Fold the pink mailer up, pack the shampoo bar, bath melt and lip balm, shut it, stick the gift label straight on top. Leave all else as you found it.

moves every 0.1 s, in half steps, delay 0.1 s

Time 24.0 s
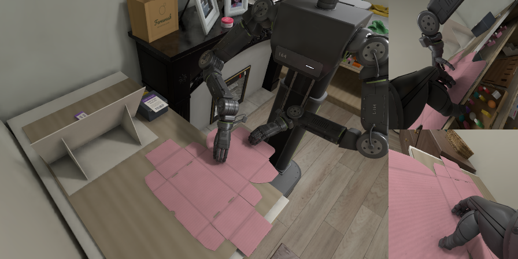C547 R535701400500600499480499402062t512502605i517576606m503577605r490580602l477580590e525651496 L573702419460591487586542528052t514494604i518430605m503430605r490430602l477428592e660655376

L480440480
Ri500502500 L474434474t497493500
Rt500499500 L464434467t497490500
L453440455t496488500
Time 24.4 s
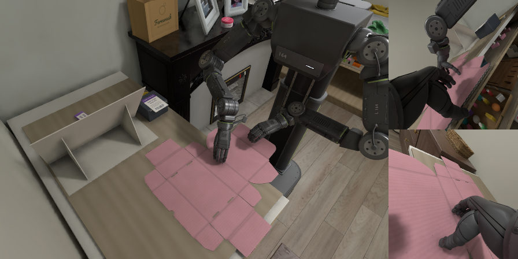C547 R535701400500600500480500402063t512502605i517577606m503578605r490580602l477580590e525651496 L570693416460591487586542528056t515498604i518430605m503430605r490430602l477428592e659653373

Ri501502500 L444454447t496487500
Rt501498500 L438474441t496488500
L436494440t496488500
L438514441t497488500
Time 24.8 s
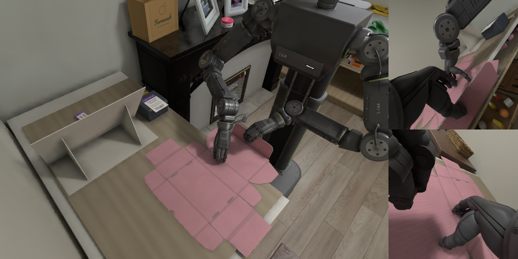C547 R535701400500600500480500402063t512503605i517577606m503579605r490580602l477580590e525651496 L561687408460591487586542528050t513492604i518430605m503430605r490430602l477428592e654650368

L444530447t497490500
L454538456
L466540468
L476542475
